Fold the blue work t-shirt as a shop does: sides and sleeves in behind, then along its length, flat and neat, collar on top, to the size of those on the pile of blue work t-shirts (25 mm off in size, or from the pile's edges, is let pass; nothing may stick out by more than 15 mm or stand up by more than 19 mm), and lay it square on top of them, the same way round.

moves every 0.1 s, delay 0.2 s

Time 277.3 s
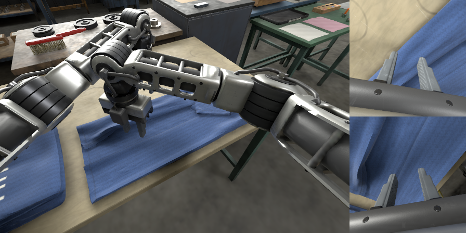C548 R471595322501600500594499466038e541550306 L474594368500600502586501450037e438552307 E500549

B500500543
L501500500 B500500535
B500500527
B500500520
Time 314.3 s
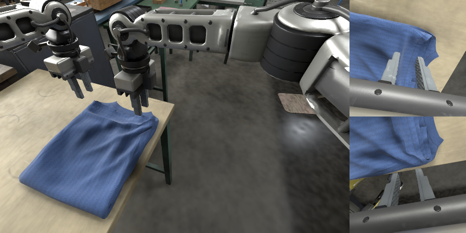C549 R476586335497600491535509593029e543525311 L429586353497600492535509593029e396529296 E500549

B469500500
B486500500
B499500504
B503500512
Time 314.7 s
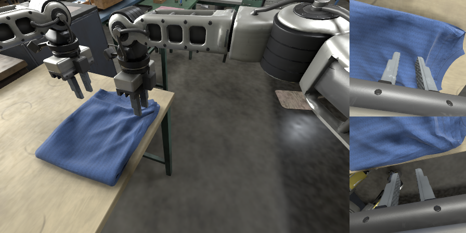C548 R476585335497600492535508593029e542525311 L429585353497600492535508593029e396529295 E500549

B502500522
B500500531
L499500499 B499500539
R499500500 B499500547
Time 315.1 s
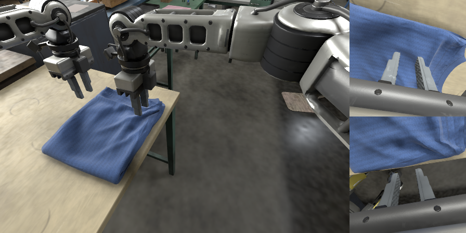C548 R476586335497600492535509593029e544525309 L429585353497600492535509593029e397529295 E500549

B500500555
L499500500 B500500561
B500500566
R499500500 B500500571
